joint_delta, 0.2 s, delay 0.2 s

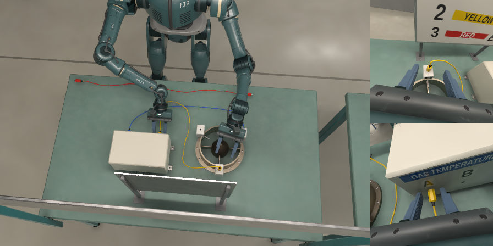R joints 87 11 -115 83 35 -61 -79, 612 -21 61, 75 0 -67, -2 -100 -1, 40. L joints 52 24 -16 72 -142 65 172, 719 288 200, 78 -21 -59, -26 -97 0, 56. Torso joints 440. Base. Camera 1149 202 1691, -35 -6 -94, -10 99 -3

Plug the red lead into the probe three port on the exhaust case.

R514512505543502473510500 L550508483457521542451500 B500500500
